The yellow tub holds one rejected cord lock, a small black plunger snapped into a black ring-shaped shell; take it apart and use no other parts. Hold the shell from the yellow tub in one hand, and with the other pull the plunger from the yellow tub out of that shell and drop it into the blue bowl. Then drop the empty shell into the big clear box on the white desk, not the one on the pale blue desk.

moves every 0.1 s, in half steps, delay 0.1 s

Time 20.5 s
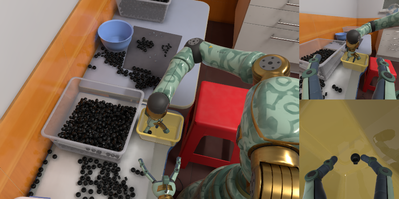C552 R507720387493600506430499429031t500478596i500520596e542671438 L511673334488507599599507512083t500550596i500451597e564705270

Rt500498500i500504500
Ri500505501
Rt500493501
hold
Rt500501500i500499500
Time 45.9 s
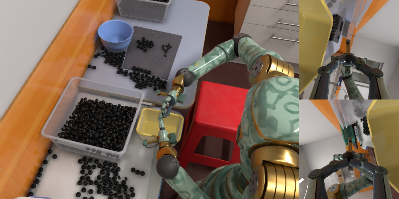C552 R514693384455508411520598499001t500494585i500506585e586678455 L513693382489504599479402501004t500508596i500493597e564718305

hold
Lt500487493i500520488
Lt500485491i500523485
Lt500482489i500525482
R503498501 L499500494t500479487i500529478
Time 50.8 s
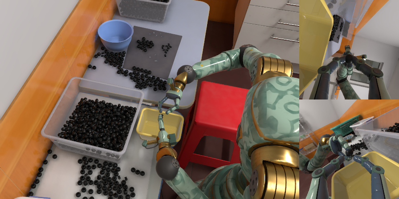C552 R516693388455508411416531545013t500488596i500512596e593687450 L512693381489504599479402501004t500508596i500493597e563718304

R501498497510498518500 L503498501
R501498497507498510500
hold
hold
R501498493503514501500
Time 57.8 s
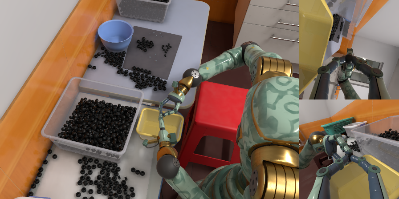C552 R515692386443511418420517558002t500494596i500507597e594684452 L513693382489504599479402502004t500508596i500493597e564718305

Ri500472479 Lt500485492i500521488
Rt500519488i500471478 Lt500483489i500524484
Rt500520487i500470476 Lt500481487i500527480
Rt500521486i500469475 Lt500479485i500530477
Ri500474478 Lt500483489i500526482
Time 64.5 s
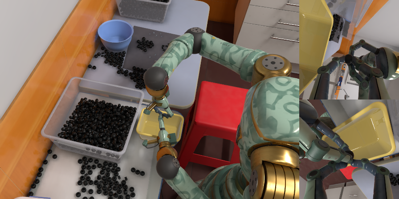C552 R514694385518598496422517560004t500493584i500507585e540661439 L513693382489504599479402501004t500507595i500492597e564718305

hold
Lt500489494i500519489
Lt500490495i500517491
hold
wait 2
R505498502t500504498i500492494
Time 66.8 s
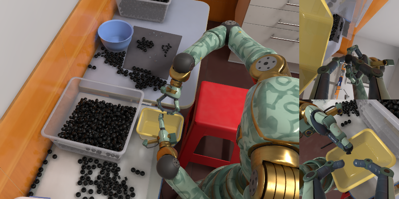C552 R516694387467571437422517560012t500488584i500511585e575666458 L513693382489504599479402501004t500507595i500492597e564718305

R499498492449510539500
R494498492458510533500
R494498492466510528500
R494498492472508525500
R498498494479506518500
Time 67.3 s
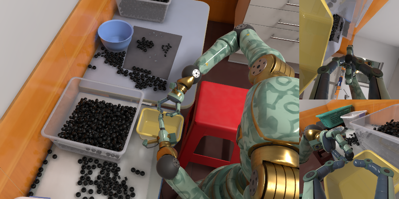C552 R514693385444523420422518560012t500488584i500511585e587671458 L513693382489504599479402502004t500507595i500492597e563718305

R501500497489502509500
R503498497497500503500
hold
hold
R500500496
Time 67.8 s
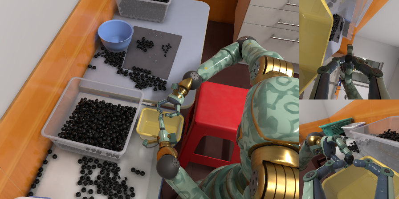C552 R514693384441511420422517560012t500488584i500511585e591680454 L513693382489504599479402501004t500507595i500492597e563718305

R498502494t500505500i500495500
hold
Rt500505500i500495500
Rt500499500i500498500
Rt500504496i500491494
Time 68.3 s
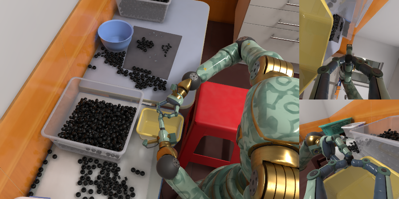C552 R513693384441511420422517560005t500492585i500508585e590681454 L513693382489504599479402501004t500507595i500492597e563718305

Rt500510491i500483485
Rt500514488i500480481
hold
Rt500515488i500479480
hold
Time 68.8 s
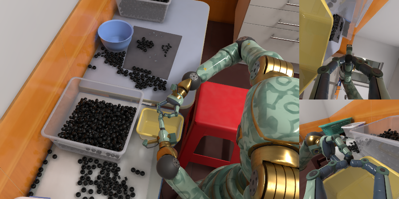C552 R513693384441511420422517560003t500493583i500506584e590681454 L513693382489504599479402502004t500507595i500492597e563718305

Rt500514488
hold
hold
R503498501
R505498502
R505498502e509508496
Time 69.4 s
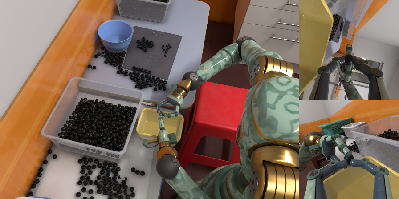C552 R513693384441511420422517560003t500493584i500507585e590681454 L513693382489504599479402501004t500507596i500492597e563718305

R505498502e509510496
Re506504498
Lt500488494i500520488
Ri500479478 Lt500485492i500523485
Lt500483490i500526482
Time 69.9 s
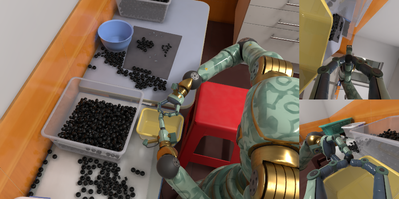C552 R514693385441511420422517560003t500493584i500506585e592682453 L513693382489504599479402501004t500507596i500493597e564718305

R503498501t500513488i500480479 Lt500480487i500530477
Rt500512490i500481482 Lt500479485i500531474
Rt500511491i500483484
R505498502t500510492i500484486
R506498504t500509492i500485487
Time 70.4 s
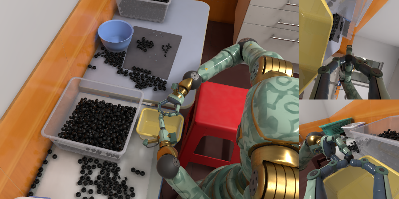C552 R514693385441511420422517560003t500493585i500506585e592682453 L513693382489504599479402502002t500506595i500493596e564718305

Rt500509493i500487490
Rt500508496i500489493 Lt500490495i500517489
Rt500507496 Lt500496499i500508496
hold
Rt500507495 Li500506498
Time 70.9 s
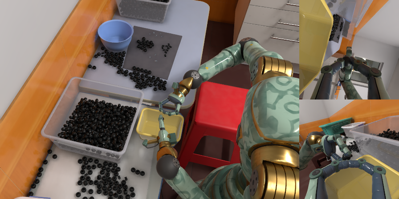C552 R515693385441511420422517560000t500496583i500503583e593681453 L513693382489504599479402501000t500504594i500502592e564718305

Lt500496498i500502500
Rt500506496i500490493 Lt500497499i500501501
Rt500501499i500497498 Lt500496498i500502500
Rt500500499i500498499 Lt500495498
hold
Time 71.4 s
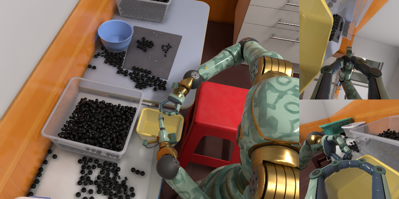C552 R515693385441511420422517560000t500496583i500503584e593681453 L513693382489504599479402501000t500507596i500499594e564718305

Rt500501499i500498499
hold
Ri500499499
R503498501t500497500i500503500 Lt500498499i500499500
R505496502t500491501i500511501 L501496497t500503500i500493502
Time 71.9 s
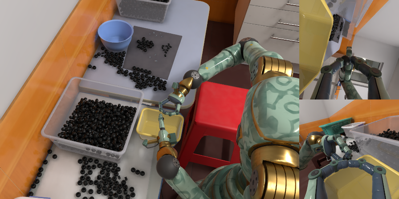C552 R515693385441511420422517560000t500495583i500503584e593681453 L513693382489504599479402501000t500506596i500499594e564718305

R505496502t500487502i500514501e507506497 Lt500506500i500489502
R505496502i500512501e508508494 L501496497t500507500i500488502
R506496504t500495500e509506496 L502496499t500507500i500488501
R506496504e507504497 L502494499t500506500i500489500
R505496502i500501500 Li500490500
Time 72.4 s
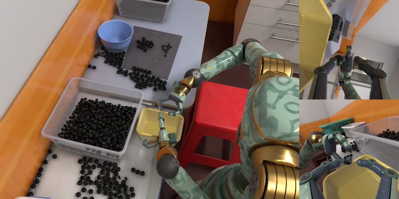C552 R515692387441511420422517560024t500482585i500517585e595682453 L513693382489504599479402501016t500513596i500487597e563718305

R505496502 L501496497t500505500i500490499
R505496502 L501496497
R503498503 Lt500505500i500493499
R503498503 L501496497
R506496504e507504497 L502496499t500505500i500495500
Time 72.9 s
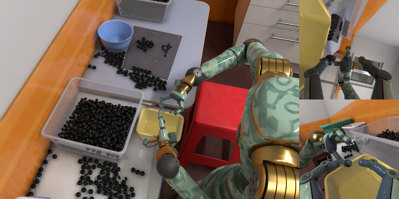C552 R516692388441511420422517560025t500482585i500518585e597682453 L513692382489504599479402501036t500520596i500474596e563718305

R506496504e509506496 L502496499
R505496502e507506495 L501496497i500498501
L501496497i500500501
Li500502501
Li500503500
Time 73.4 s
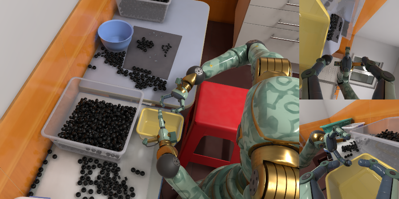C552 R517691389441511420422517560025t500482585i500518585e599683452 L513691382489504599479402501045t500525596i500469596e563718305

Li500504500
Li500504500
Li500504500
hold
Li500502500
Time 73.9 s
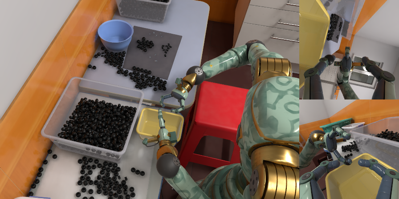C552 R517691389441511420422517560025t500482585i500518585e599683452 L513691382489504599479402501041t500525596i500474597e563718305

hold
hold
R508498508 Lt500506500i500494500
R515496515e524502494 L501498497499500503500t500517500i500480500
R521494524e532508488 L506500498499502518500t500522500i500470497
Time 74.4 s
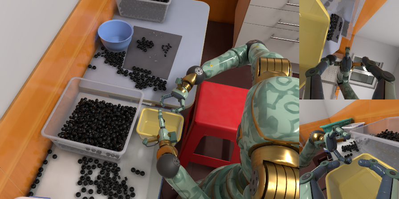C552 R518691390441511420422517560025t500482585i500518585e599682452 L513691382489504599479402501041t500527596i500475597e563718305

R521494528501498502500e534514483 L510500498500504535500t500517500i500471495
R513498525500492504500e520522481 L513500499497506545500t500509499i500480493
R505500517499486507500e502530480 L511500500496506547500t500503500i500491496
R498500512499484509500e489538479 L510500498497506549500i500498499
R494502507499482509500e479542476 L512500497500506550500i500503502
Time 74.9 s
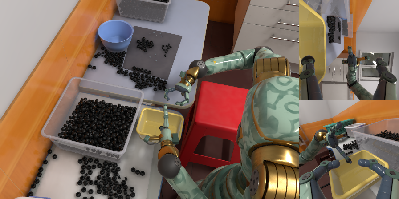C552 R521691396445509417418515555025t500482585i500518585e606687448 L515691382491503600510401504083t500549596i500440591e562717302

R491502504499482509500e472542475 L512500497500506550500i500505503
R491502504499482509500e468536477 L513500499499506548500i500507504
R491504504499482509500 L513500499499506548500i500507504
R491502504499482509500 L513500499500506550500i500506503
R491502504499482509500e464520487 L513500499500506550500i500506502
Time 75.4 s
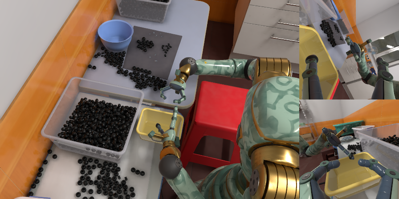C552 R519692398458505409410509543025t500482585i500518585e599696442 L517692382495502600549413504083t500550597i500445595e560716298

R491502504499482509500e463526481 L512500497500504550500
R490502502499484509500 L512500497502504549500i500503500
R492502501499486509500 L513500499502506549500
R496500502500490504500 L511500500502506549500
L513500499502504549500i500499500
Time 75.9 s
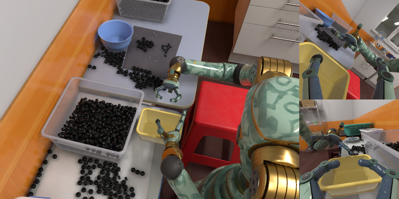C552 R516693399474500404404500526025t500482585i500518585e590701439 L520692382500501600585448501083t500549597i500453597e559716294

L513500499502504549500
L513500499503506549500i500498500
L510500498504506544500
L510500498503504538500
L506500499501502523500
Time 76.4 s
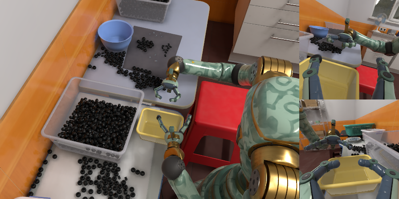C552 R516693399475500403403500525025t500482585i500518585e589701439 L523693382504500600599486496083t500549597i500451597e557715292

hold
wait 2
Rt500499501i500501501
Rt500493507i500507507
Rt500482512i500519512 Li500500499
Rt500474510i500527510
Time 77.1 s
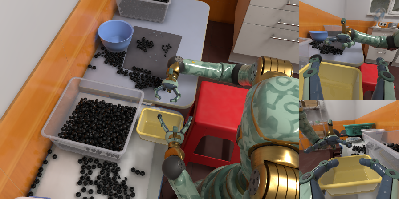C552 R516693399475500403403500525033t500478589i500522589e589701439 L524693382505500600600500495083t500550597i500451597e557714292

Rt500476505i500524505
Rt500486500i500514500
hold
hold
hold
R501500493501498502500t500508500i500488500 L503498497500502500500
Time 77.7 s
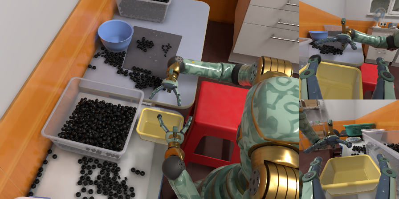C552 R516693399475500403403500525083t500451596i500549597e589701439 L524693382505500600600500495083t500550597i500451596e557714292

R500500489501496502500t500512500e486512487 L502498495500506500500i500500501
R496500486500494500500t500512500i500489500e481516482 L499498494500508500500
R496500485500492500500t500509500i500490500e478512483 L499500494500508500500
R495500483500490500500t500506500i500489500 L501500493500508500500
R494500481500490500500t500505500i500489500 L501500493501508502500
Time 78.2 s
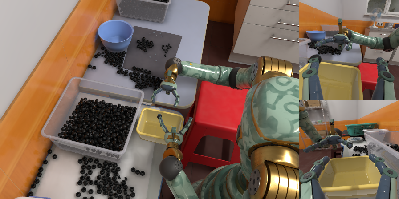C552 R515693397480500402402500520060t500464597i500535597e586703436 L524693382510500599599500490083t500550597i500450597e555714291

R494500481500490500500t500505500i500489500 L500500496501508502500
R494500481500490500500t500506500i500490500 L502500495500508500500
R494500481500492500500t500507500i500495500 L502500495500508500500
R496500480500492500500t500508500i500496500 L501500493500508500500
R497500482500494500500t500504500 L502500495500508500500
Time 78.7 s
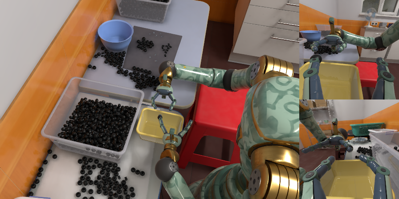C552 R513693392488500401401500512037t500473597i500520597e581704434 L524693380517500598598500483083t500550597i500451597e554713291

R497500484500496500500t500505500 L500500496500508500500
R499498487t500504499i500494498 L500500496500510500500
R502498488t500509498i500488496 L500498496500508500500
R502498490t500502500i500501500 L502498495500506500500
R501500491500498500500 L502500495500504500500
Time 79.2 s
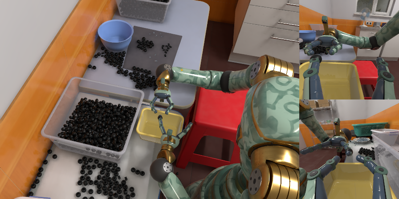C552 R513694389492500400400500508025t500481596i500516596e579705433 L524694379525500597597500475083t500550597i500451597e551712291

R501500491 L501500497500504500500
R501498491
R501498491
R501498493 Li500500499
R501498493
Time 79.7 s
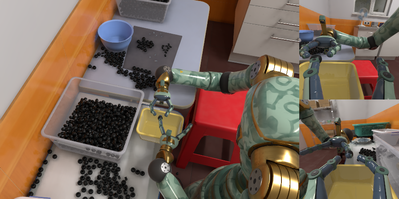C552 R513694386493500400400500507025t500482597i500518597e578705432 L524694379528500596596500472083t500550597i500451597e551712291

R501498493 Li500500499
hold
hold
hold
R501500493 L502500495
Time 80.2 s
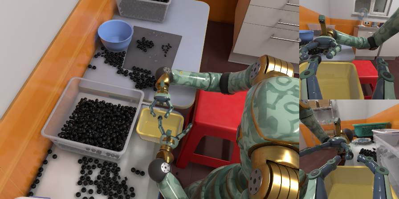C552 R512694385493500400400500507026t500482597i500518597e578705432 L524694379528500596596500472083t500550597i500451596e551712291

R501500487 L501500491i500500501
R499500483 L500500489
R499500483 L499500487
R499500483 L499500487
R500500485 L500502489
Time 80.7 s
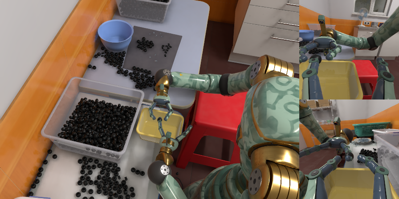C552 R512694382493500400400500507026t500482597i500518597e577706430 L523694377528500596596500472083t500550597i500451597e551712289

R500500485 L500502489
R499500483 L500500489
R497500484 L500500489
R498500486 L500500489
R501500491
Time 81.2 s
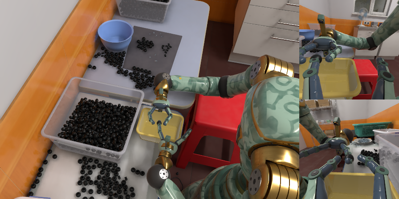C552 R511694378493500400400500507026t500482597i500518597e576707429 L523694374528500596596500472083t500550597i500451597e552711288

hold
hold
hold
Li500499500
Rt500505500i500495500
hold
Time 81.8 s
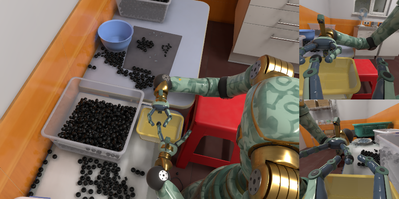C552 R511695377493500400400500507026t500482597i500518597e576707428 L523695373528500596596500472083t500550597i500450597e552711287

Rt500505500i500495500
Rt500505500i500495500
Rt500505500i500495500 Li500501500
Rt500502500i500495500
Rt500504498i500494498 Li500502500
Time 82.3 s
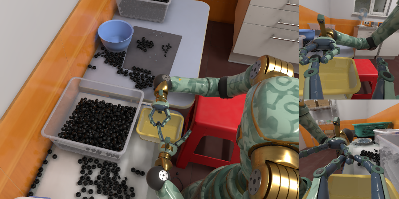C552 R511695377493500400400500507013t500488597i500512597e576707428 L523695373528500596596500472083t500550597i500450597e552711287

Rt500510496i500487494
Rt500515492i500480489
Rt500516492
Ri500481490
Li500501500
hold
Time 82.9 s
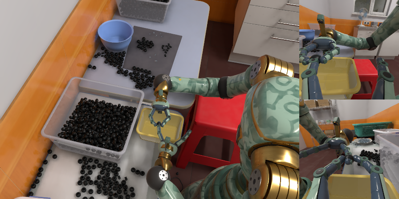C552 R511695377493500400400500507010t500489596i500510596e576707428 L523695373528500596596500472083t500550597i500451597e552711287

hold
Rt500522488i500472482
Rt500526483i500467475
Rt500526482i500467473
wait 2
L501498493
R503496501 L501496487i500501501
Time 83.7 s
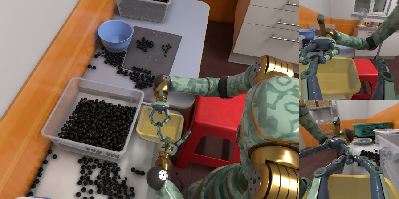C552 R511695377493500400400500507009t500490596i500510596e576707428 L523695374528500596596500472083t500550597i500450596e552711287

R502496504 L498496481
R501494506 L498494479
R502494510 L498494475
R500494511 L497494473
R503496503t500516489i500474479 L500496485
